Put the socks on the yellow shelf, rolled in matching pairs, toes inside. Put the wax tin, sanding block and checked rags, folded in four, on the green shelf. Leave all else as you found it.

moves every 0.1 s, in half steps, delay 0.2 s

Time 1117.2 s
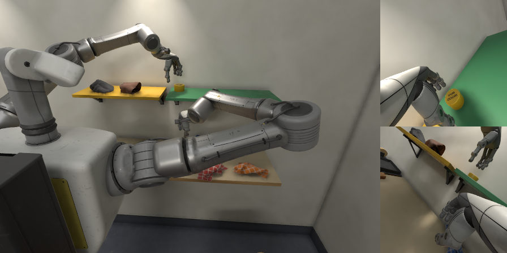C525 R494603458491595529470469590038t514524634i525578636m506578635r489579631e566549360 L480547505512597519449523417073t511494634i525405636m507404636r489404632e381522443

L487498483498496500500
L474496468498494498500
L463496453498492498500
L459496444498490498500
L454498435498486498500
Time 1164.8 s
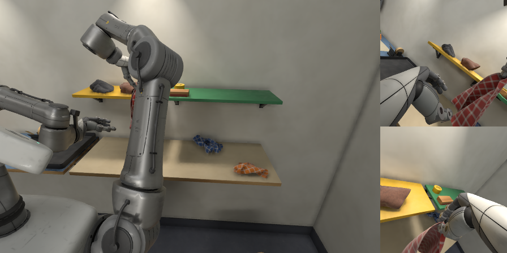C525 R444550457509598518580482558000t518545633i525558636m507560636r489553631e480515371 L417585434571534562566500424045t514480634i525419636m507419635r489418632e322547403

Rt501513495
Rt501513495
Rt501513495
R501498496498500500500t501513495
R503500496496496501500t501513495
R505500495491494504500t501513495
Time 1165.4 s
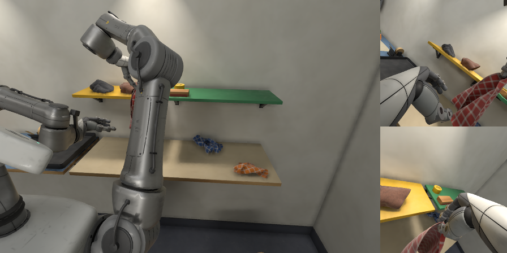C525 R444550457509598518580482558000t518545633i525558636m507560636r489553631e480516371 L417585434571534562566500424045t514480634i525419636m507419635r489418632e322547403

R509502496487492505500t501513495
R509504496484490507500t501513495
R509504496484486507500t501513495
R509502494482486506500t501513495
R512504492478484508500t501513495
